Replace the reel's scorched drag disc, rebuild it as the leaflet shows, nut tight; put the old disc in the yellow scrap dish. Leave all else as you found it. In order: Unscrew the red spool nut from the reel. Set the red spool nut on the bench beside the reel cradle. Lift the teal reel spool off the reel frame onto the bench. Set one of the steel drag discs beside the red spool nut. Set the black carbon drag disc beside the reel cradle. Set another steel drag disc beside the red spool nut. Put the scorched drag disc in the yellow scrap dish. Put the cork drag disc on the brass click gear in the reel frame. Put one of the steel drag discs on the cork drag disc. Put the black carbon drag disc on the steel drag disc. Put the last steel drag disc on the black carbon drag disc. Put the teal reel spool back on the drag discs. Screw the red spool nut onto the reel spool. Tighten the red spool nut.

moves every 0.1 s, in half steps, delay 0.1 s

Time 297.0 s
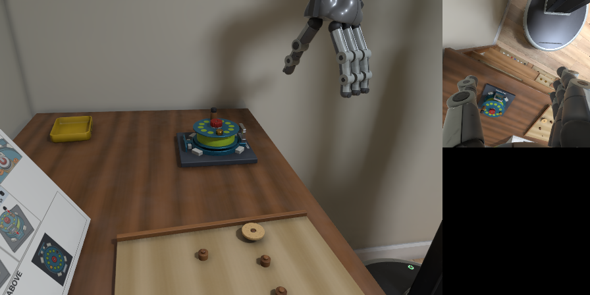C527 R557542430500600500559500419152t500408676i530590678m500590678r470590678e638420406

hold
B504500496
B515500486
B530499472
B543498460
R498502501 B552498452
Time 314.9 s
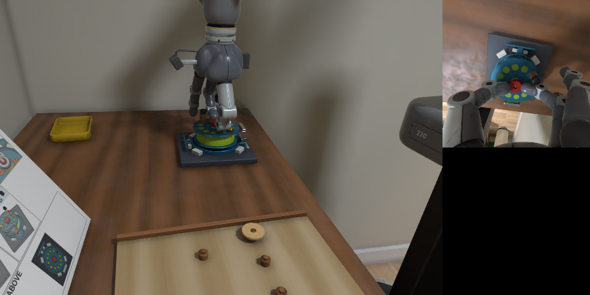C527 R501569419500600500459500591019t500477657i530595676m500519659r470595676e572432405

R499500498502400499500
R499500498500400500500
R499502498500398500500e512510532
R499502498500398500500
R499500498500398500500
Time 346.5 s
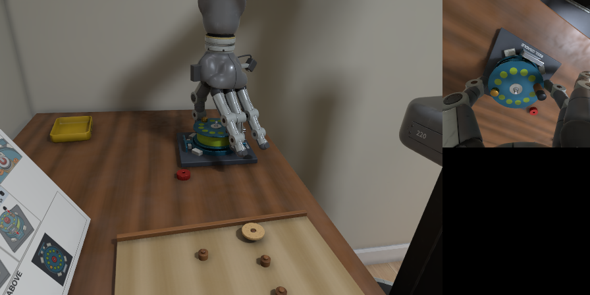C527 R501573419500600500560500420109t500433676i530622660m500565678r470625657e580446435

Rt500502500m500495500
Rt500502500m500495500
Rt500503500m500495500
Rt500504500m500495500
Rt500504500m500495500
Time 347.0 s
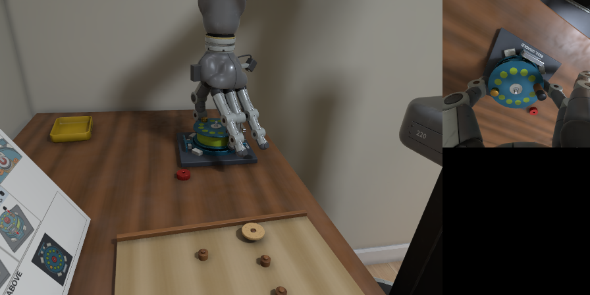C527 R501573419500600500560500420100t500435676i530622660m500558678r470625657e580446435

Rt500504500m500495500
Rt500504500m500495500
Rt500504500m500495500
Rt500504500m500495500
Rt500499500m500495500
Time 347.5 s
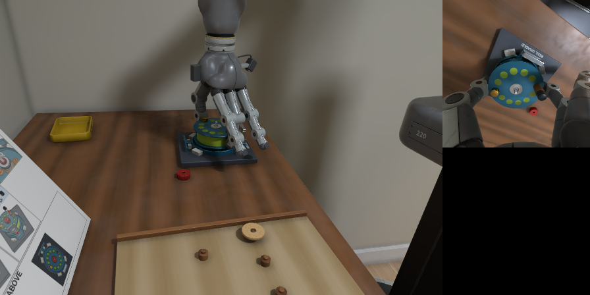C527 R501573419500600500560500420090t500439676i530622660m500552678r470625657e580446435

Rt500503500r500499501
Rt500508500i500499500m500489499r500496504
Rt500513500i500496504m500482498r500493506
Rt500513500i500493506m500482498r500492507
R500490500t500514500i500493505m500480498r500490507
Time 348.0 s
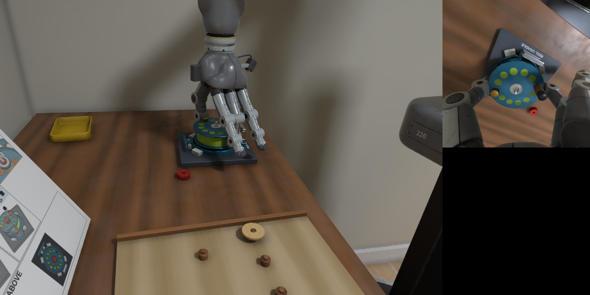C527 R501573419500600500560500420086t500441676i530616664m500550678r470617664e580446435

R500472500i500493505r500493505
R500454500i500493504r500494504
R502444499i500493504r500492505
R487446501500504500500i500493504
R463460505499512498500i500492504r500494504
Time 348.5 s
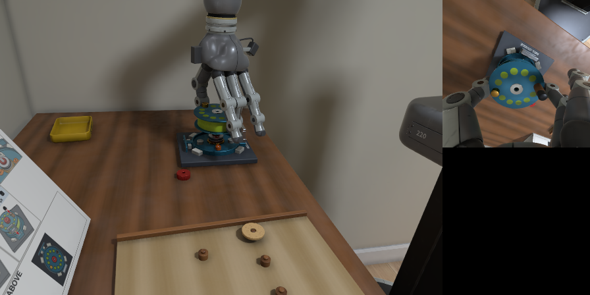C527 R501563419500600500560500420085t500442676i530606671m500550678r470607671e584441432

R436482508499520498500i500493504r500495503
R415502510497526499500i500494503e436542512
R405512512497530499500i500495502r500499500e423552513
R402516514497532499500e420554506
R404518510498532501500i500497501r500499500e423554498
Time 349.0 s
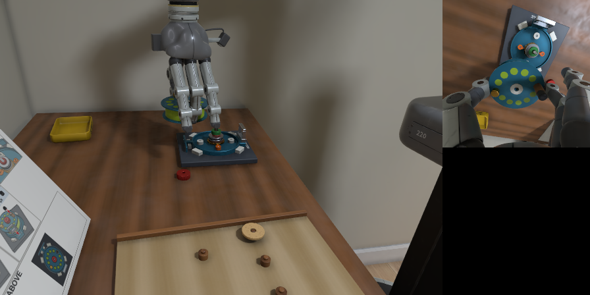C527 R481561421501600498540497408085t500442676i530596675m500550678r470601674e571448432

R411522510500530500500r500497501e430556493
R432530509501522502500
R465542504501510502500r500496502
R490548502501504502500t500511500r500496502
R498552501
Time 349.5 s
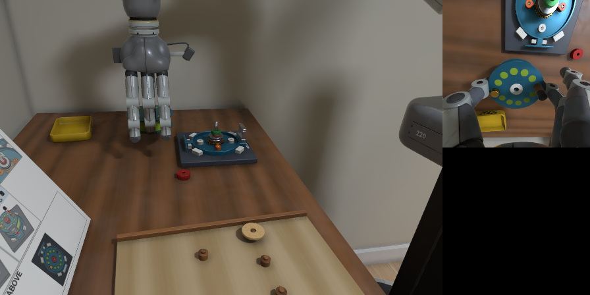C527 R463571423502600496520496402083t500443676i530595676m500549678r470597676e553464431

R500548500
R502540499
R503524501
R501510502
hold
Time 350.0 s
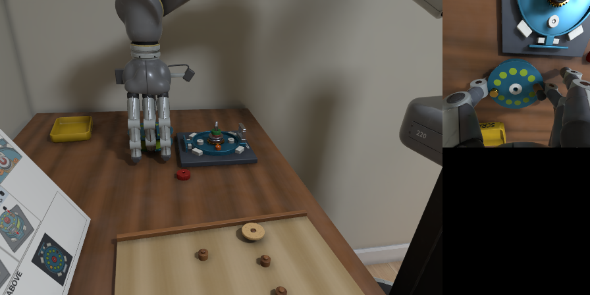C527 R463579423501600497520497402082t500443676i530595676m500548678r470595676e551467433

hold
R501504502498498501500t500506500m500491499
Rt500499500m500499500
Rt500498500m500501500
R500504500t500497500m500502500
Rt500495501m500503500
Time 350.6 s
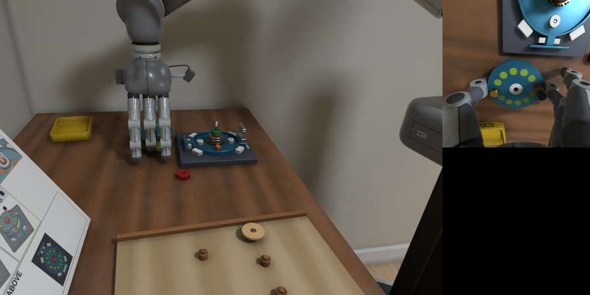C527 R463579423500600497521497402086t500442676i530595676m500551678r470595676e552467433

R501502502t500488502i500509496m500511500r500508496
R501488502t500479501i500517491m500521500r500517491
R501470502500500500500t500476499i500517490m500521499r500519489
R502448499503500501500t500486498i500516489m500510499r500516489
R501436497504500500500t500497499i500514489m500501500r500511491e515470489
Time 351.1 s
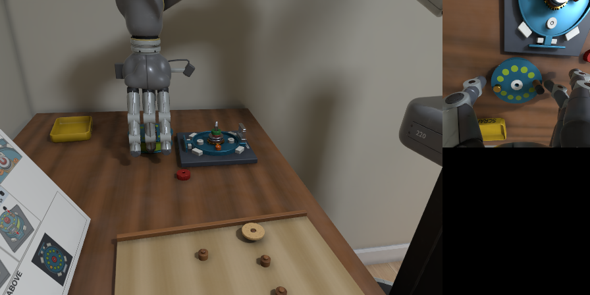C527 R463575423500600498521498402127t500421677i530611668m500572678r470612667e552465432

R501438497t500504499i500511492m500497500r500510492
R500448500502500499500t500507500i500507495r500507494
R500468500t500507500r500505496
Ri500501499
hold
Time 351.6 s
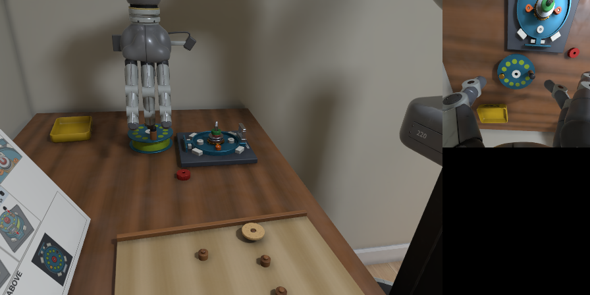C527 R464562423500600500521500402121t500426676i530624657m500570678r470625657e556458429

hold
R518500497500494500500t500502500m500495500
R539500494500488500500t500510500m500487500
R564498492500480500500t500510500m500487500
R583498491500474500500t500510500m500487500
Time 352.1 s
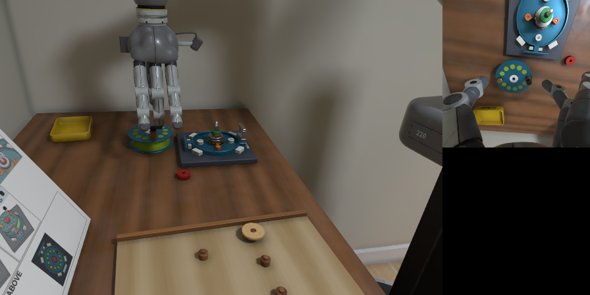C527 R469562422500600500527500404107t500432676i530625657m500562678r470625657e559456430

R593498488500470500500t500507500m500487501
R595498488500468500500t500506500m500487497e571460509
R590498487499470498500t500507500m500488492
R583498491499474498500t500508500m500488485
R561500491499480498500t500509500m500489486
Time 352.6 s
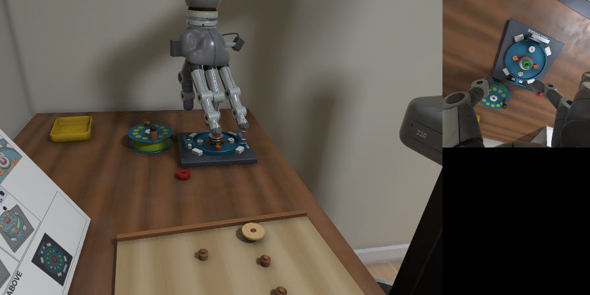C527 R494562420499600501553501415076t500442676i530625657m500542672r470625657e578444431

R539500494499488498500t500509498m500489490
R516500497499494498500t500511491m500497496
R504500500t500512487m500498499
Rt500512484m500497500
Rt500511489
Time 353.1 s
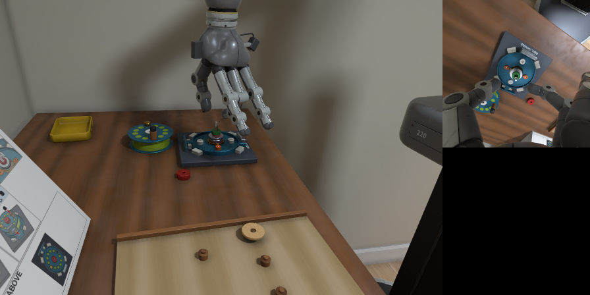C527 R502562419499600501560501420049t500459667i530625657m500531660r470625657e585440430

Rt500508494
Rt500500503i500499501m500497499r500499500
Rt500499504i500496504m500491497r500497503
Rt500499500i500499500m500501500r500500499
Rt500501498i500501499m500502501
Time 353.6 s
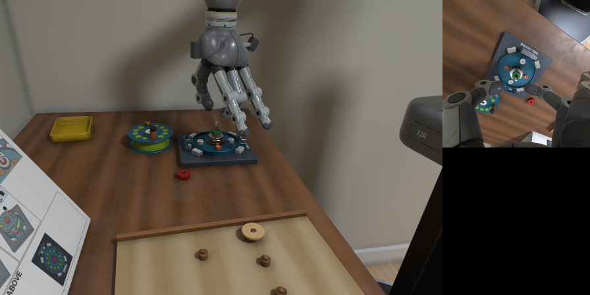C527 R501562419500600501560501420034t500466661i530622659m500523659r470624658e584440431

Rt500502497
R500504500t500503499i500505496r500505496
R501520497m500501500r500505496
R501538497t500502500i500502498
R499548498
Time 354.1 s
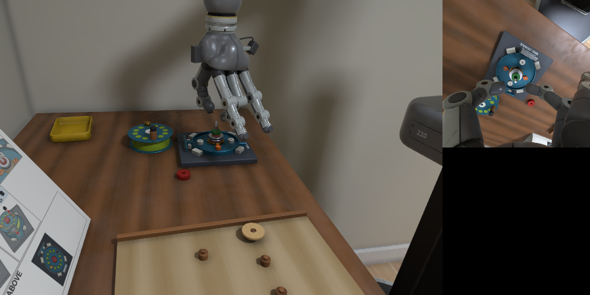C527 R502565418500600500560500420035t500469658i530625657m500528660r470623658e584441431

R500550500
R502542499
R502530499e491518515
R502514499e496512511
Re499504503
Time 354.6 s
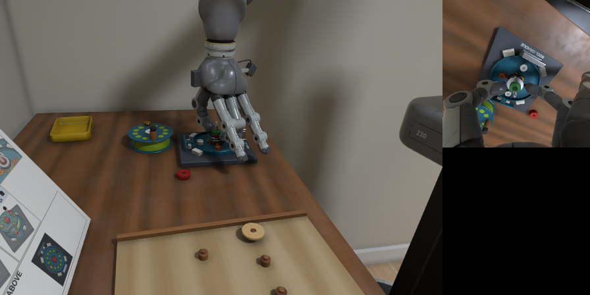C527 R502576418500600500560500420035t500469658i530625657m500528660r470625657e578446435

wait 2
Rt500505500m500495500
hold
Rm500495500
Rt500500499m500495500
Rt500498500m500495500
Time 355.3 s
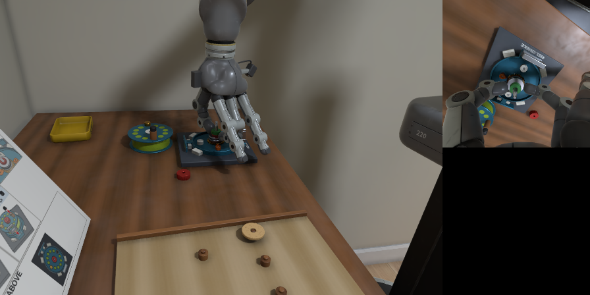C527 R502576418500600501560501420027t500473658i530625657m500523660r470625657e578447435

Rt500499499i500499501m500499499
Rt500502499i500495504m500497498r500497503
Ri500493506m500497498r500493506
R498490501t500504499i500493506m500495498r500492506
R498470501i500492506r500492506
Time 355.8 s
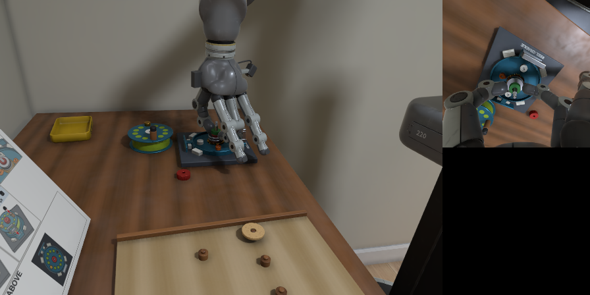C527 R502576418500600501560500420026t500472658i530620661m500521659r470620661e579446435

R500448500i500492506r500492506
R500432500i500492506r500492505
R487440486497500497500i500492505r500492505
R465468463494498496500i500494504r500492505
R443498442493494494500r500492505
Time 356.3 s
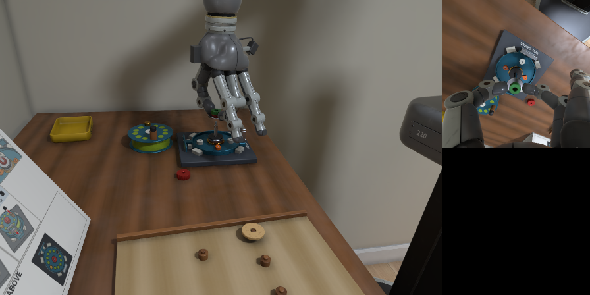C527 R501562417500600500560500420025t500472658i530610669m500521660r470609669e583441431

R431520430492494492500i500496502r500493504
R426530425492494492500
R426534425491494493500e411562495
R431536430491494495500i500497501e418562492
R439540439494494496500e426558486
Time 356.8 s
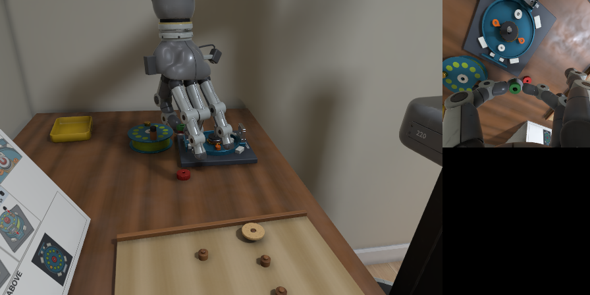C527 R483567398507599492564489424025t500472658i530603672m500521660r470600674e562453430

R458544457495496498500
R482552479
R497552497
R503546501
R501530502501500502500
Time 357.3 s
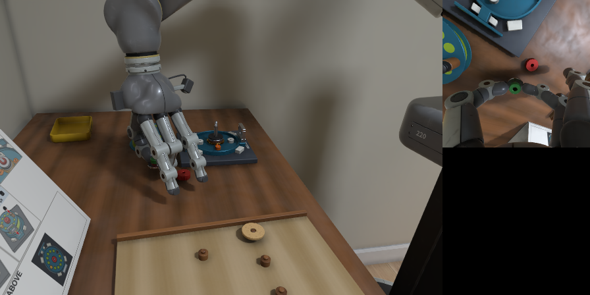C527 R474580389511599489566484426025t500472658i530600673m500521660r470600674e548466427

R501512502
R500502500
hold
hold
R500502500500498500500t500502500m500497499
Rt500500501m500499500
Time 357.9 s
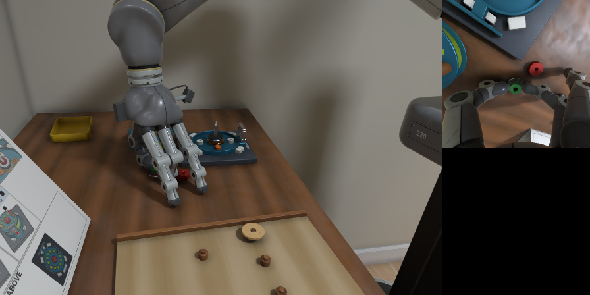C527 R474584389510599489566486426026t500473658i530600673m500522660r470600674e547467428

Rt500498500m500502500
R500498500t500496500m500503500
R500482500t500495500m500505500
R503460503500502500500
R515440515t500499500i500512493m500504500r500512493
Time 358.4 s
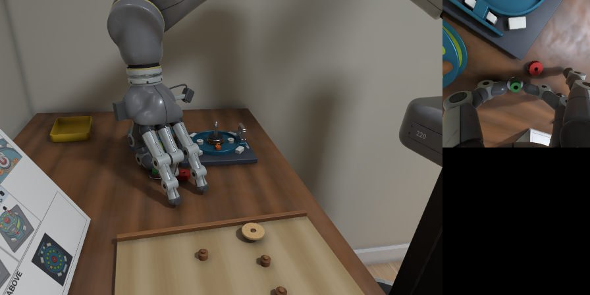C527 R474582389510599489567486427031t500470658i530600673m500524660r470600674e548466427

R530434530503502501500i500515491r500516490e550454511
R547448549506504504500i500516490r500516489e564450518
R560466564507506506500i500512491r500513490
R569474569507506506500i500509493r500509493
R569476570507506506500i500507495r500507495
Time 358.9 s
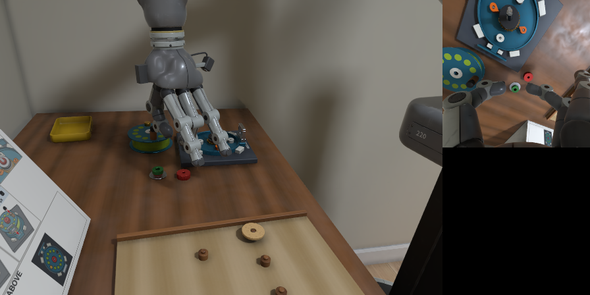C527 R483569399506600493564491424036t500469657i530618663m500528661r470618663e563453431

R567476569509506505500
R562476563508506503500r500501499
R546482548505504502500t500501500
R529490531503502501500i500501499r500502498
R513496514e516496502
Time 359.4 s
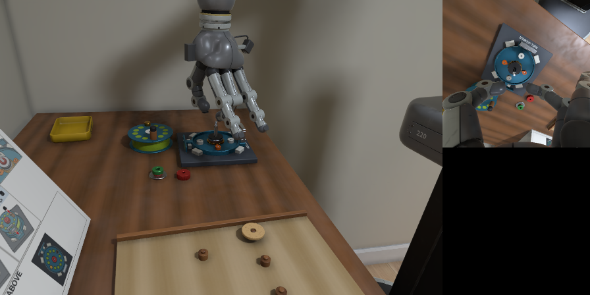C527 R500562417500600499561499420036t500469657i530623658m500528661r470622659e583441431

Re504500505
Ri500502498
hold
hold
hold
